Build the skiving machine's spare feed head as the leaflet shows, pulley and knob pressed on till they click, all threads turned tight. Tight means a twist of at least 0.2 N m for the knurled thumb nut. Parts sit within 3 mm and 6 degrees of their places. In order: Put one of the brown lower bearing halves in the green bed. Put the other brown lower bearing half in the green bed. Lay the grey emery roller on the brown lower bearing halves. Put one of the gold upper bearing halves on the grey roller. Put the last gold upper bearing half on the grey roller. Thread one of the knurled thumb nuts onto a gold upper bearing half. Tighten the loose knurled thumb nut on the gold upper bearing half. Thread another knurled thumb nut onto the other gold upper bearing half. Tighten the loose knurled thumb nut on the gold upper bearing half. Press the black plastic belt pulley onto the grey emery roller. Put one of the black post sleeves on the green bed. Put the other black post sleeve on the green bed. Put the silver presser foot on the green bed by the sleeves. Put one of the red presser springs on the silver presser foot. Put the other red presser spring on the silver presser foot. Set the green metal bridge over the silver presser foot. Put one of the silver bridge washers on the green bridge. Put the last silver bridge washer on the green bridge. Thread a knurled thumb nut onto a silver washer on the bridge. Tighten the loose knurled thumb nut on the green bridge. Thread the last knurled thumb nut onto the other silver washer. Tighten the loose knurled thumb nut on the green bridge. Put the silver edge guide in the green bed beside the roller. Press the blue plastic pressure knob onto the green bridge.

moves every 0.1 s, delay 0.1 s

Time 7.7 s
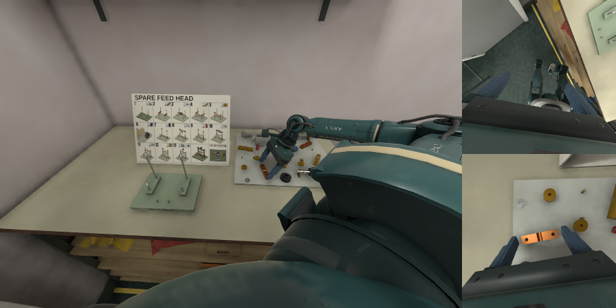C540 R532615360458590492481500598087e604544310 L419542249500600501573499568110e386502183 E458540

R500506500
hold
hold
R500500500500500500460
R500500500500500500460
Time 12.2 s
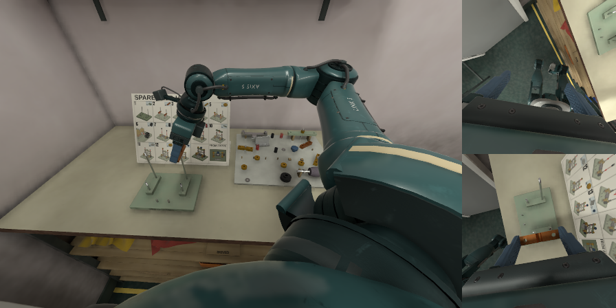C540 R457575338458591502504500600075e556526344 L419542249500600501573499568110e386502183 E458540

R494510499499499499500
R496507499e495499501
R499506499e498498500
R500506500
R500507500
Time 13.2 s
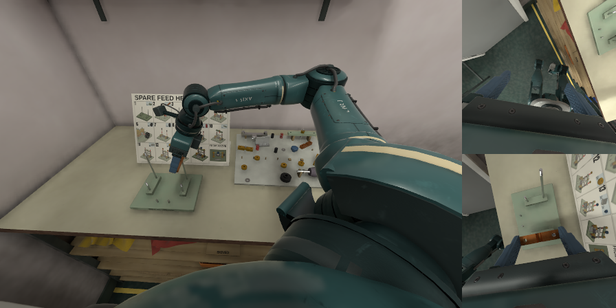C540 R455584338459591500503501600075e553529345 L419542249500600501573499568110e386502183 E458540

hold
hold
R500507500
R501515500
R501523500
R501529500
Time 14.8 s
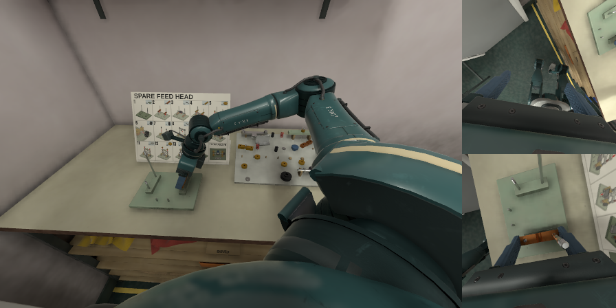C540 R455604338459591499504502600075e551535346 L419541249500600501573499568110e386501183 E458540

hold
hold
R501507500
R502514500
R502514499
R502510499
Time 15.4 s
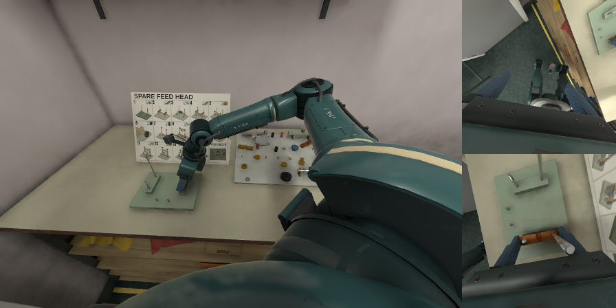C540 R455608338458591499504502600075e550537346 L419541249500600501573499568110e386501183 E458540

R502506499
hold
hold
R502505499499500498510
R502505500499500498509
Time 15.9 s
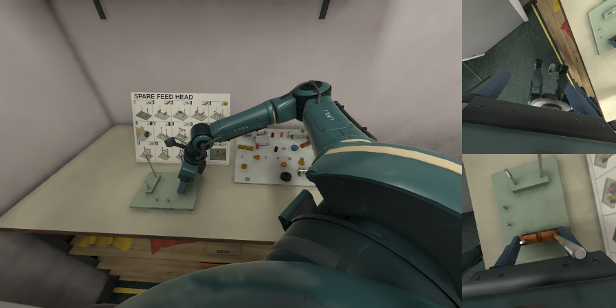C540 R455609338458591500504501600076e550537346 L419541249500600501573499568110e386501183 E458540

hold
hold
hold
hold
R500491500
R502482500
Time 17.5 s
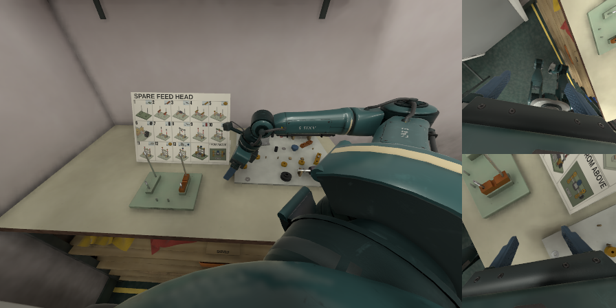C540 R504601349461591513534501594087e599543317 L419541249500600501573499568110e386501183 E458540

R560503520500515500500e528513454
R559503525500515499500e520509462
R556502529500515499500e512508472
R553502533500515499500e509505479
R552502535500515500500e504504488
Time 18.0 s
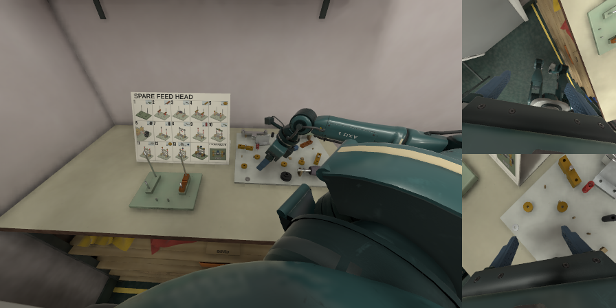C540 R533602361465591523557501582087e609547299 L419541249500600501573499568110e386501183 E458540

R551501536500514500500e502503494
R552501536500514499500e500500500
R551502536501513499500e499499503
R551502537501512499500e497500508
R551501537501511500500e495500513
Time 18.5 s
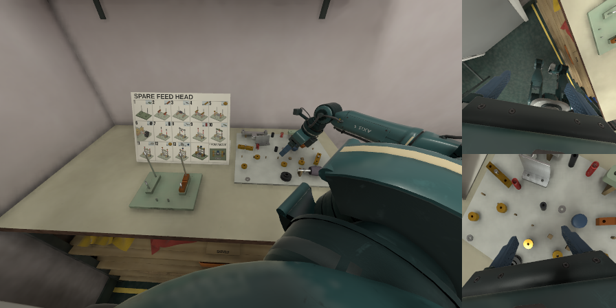C540 R564603383473591532578501563087e610549297 L419541249500600501573499568110e386501183 E458540

R549501536501510500500e494498515
R546501533500509499500e492496518
R539501528500506499500e491496519
R531501523501504499500e491497518
R521500516
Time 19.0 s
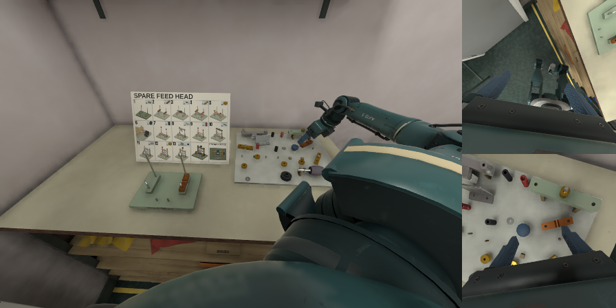C540 R589603401478591535587501550087e605547307 L419540249500600501573499568110e386501183 E458540

R512499510
R505500505
hold
hold
hold
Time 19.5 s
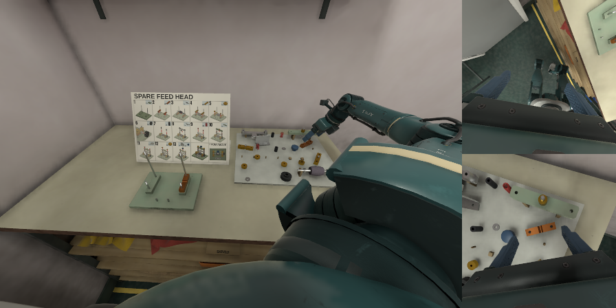C540 R594603405479591536587500549087e604546310 L419541249500600501573499568110e386501183 E458540

hold
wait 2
R499505502500499500500
R498511504500498501500
R497515507500498501500
R497517508500497500500
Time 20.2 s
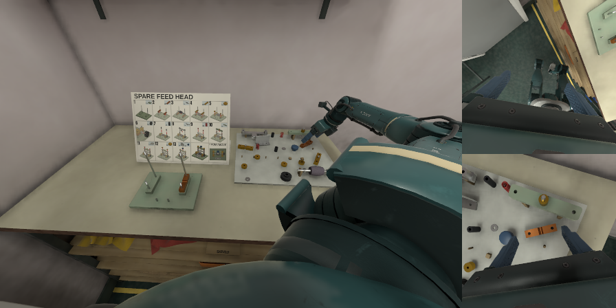C540 R593607406478591536586501550087e602546312 L419541249500600501573499568110e386501183 E458540

R498518506
R499516503
R500511500
R500507500
hold
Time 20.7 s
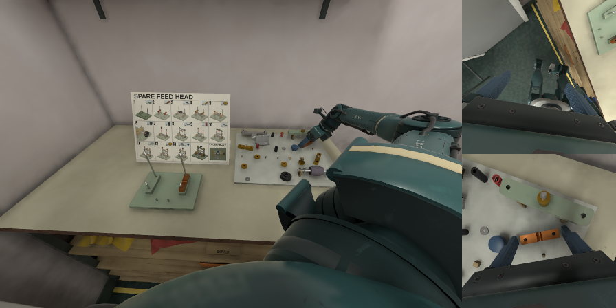C540 R593615408477591535585501552087e600545316 L419541249500600501573499568110e386501183 E458540

R500501500
hold
R500500499500500500460
R500500500500500500460
R500500500500500500460
R500500500500500500460
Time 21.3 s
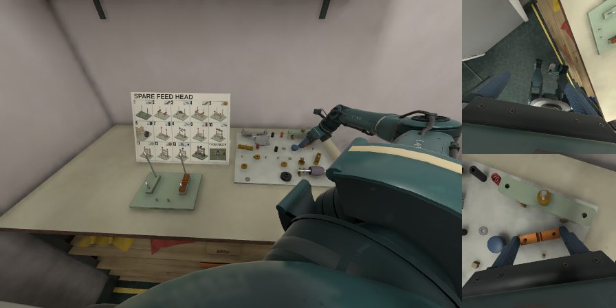C540 R593615408477591536585501552076e600545316 L419541249500600501573499568110e386501183 E458540

R500500500500500500490
R500500500500500500490
R500500500500500500490
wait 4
R499491500
R496481499
R487473495500498501500
R477469490500497501500e509506487
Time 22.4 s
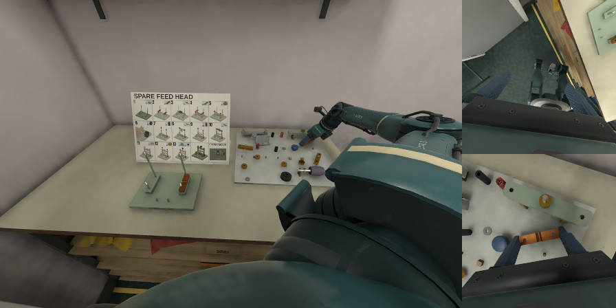C540 R591610407477591535585501552075e602545313 L419541249500600501573499568110e386501183 E458540

R461473484500495500500
R449481480500493500500
R444485477500492500500
R443486477500491501500e502503496
R443487477500490501500
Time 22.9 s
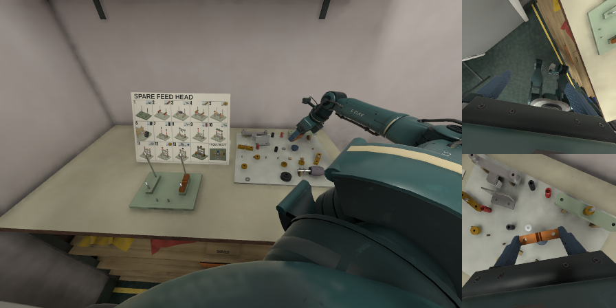C540 R567598397473591533578501562075e605547307 L419541249500600501573500568110e386501183 E458540

R442486477500489501500
R442486476499489501500
R442487476499488501500
R443487477500488500500
R442486476500488500500
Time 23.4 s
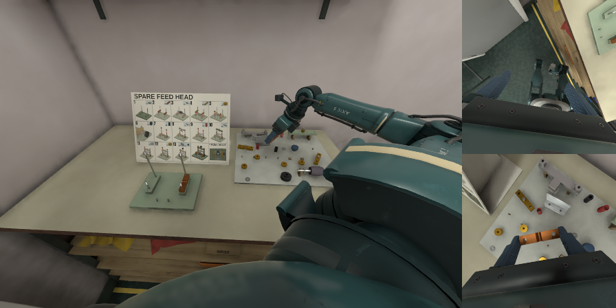C540 R535591384467591526563501577075e602544313 L419541249500600501573500568110e386501183 E458540

R442485476500487501500
R442486476500487501500
R443486477500487500500
R443486477500487500500
R443486477500488501500
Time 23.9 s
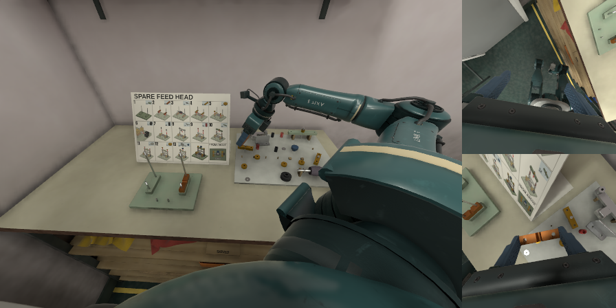C540 R503583370462591517543501590075e590538327 L419541249500600501573500568110e386501183 E458540

R443486476500488501500e464484526
R443486476500488501500e460480525
R443485477500489501500
R443486476500490500500
R444486476500490500500
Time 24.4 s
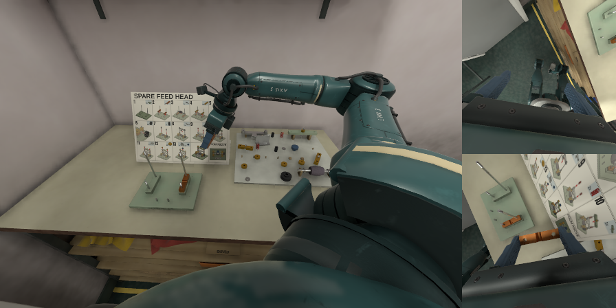C540 R475576358458590509524501597075e572530338 L419541249500600501573500568110e386501183 E458540

R443486476500491501500
R443486477500492501500e447485509
R445486477500493501500e447484504
R449489479500494501500e451488500
R460501483
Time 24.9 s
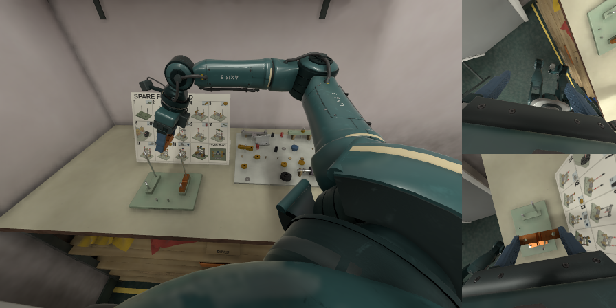C540 R441569343458591501506502600075e537521345 L419541249500600501573500568110e386501183 E458540

R473513489
R487516495
R497513499501499500500
R500506500
R500502500500500500500
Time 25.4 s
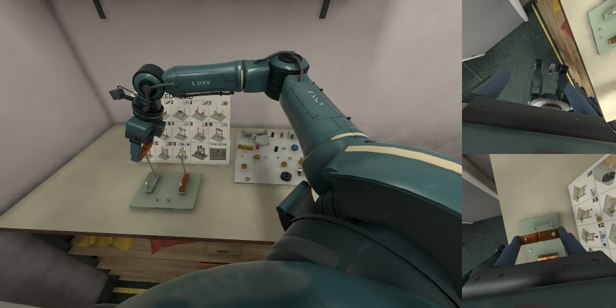C540 R431574339457591500504501600075e529523345 L419541249500600501573499568110e386501183 E458540

hold
hold
hold
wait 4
R497500500 Le499496500
R493502501
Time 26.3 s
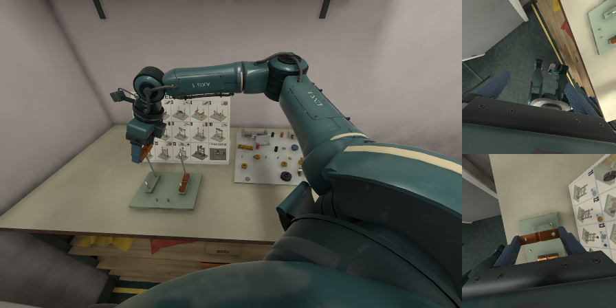C540 R431575339457590500504501600075e529523345 L419541249500600501573499568110e386501183 E458540

R490503500501500500500
R489503500
R492502500
R495502500
R498503501
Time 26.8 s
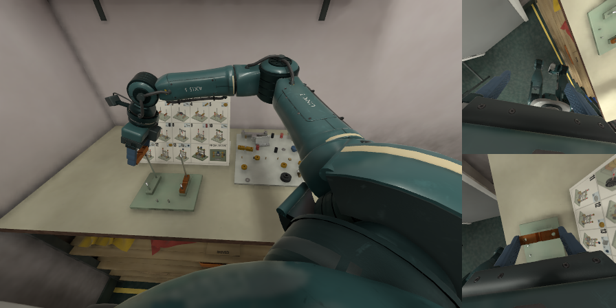C540 R426578339458591501504501600075e524524344 L419542249500600501573499568110e386501183 E458540

R500506500
R500508500
R500508500
R500508500
R501508500
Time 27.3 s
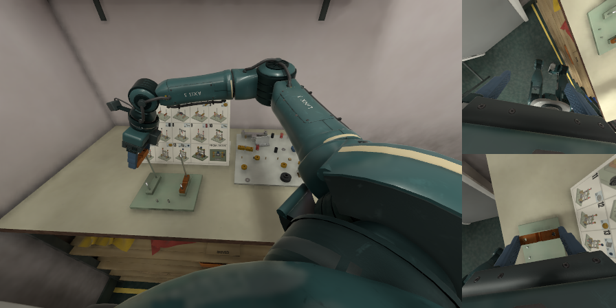C540 R426581339457590501504501600075e524526345 L419542249500600501573499568110e386501183 E458540

R501505500
hold
hold
R500507500
R500515500
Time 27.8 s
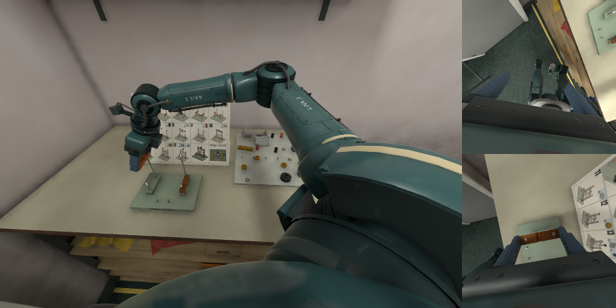C540 R426584339457590501504501600075e524527345 L419542249500600501573499568110e386501183 E458540

R500524500
R500529500
R500527500501500500500
R500521499
R500515499
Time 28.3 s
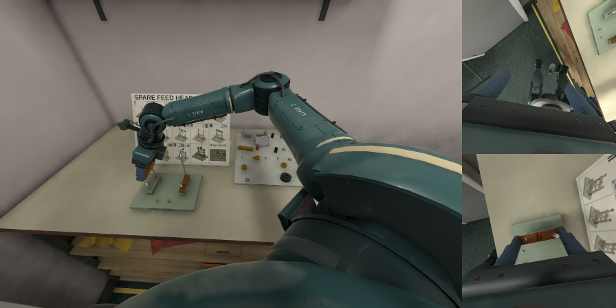C540 R426597339457590502504500600075e523533345 L419542249500600501573499568110e386501183 E458540

R500511500
R500509500
R500508500e499501500
R500507500e499501500
R500507500e499502500
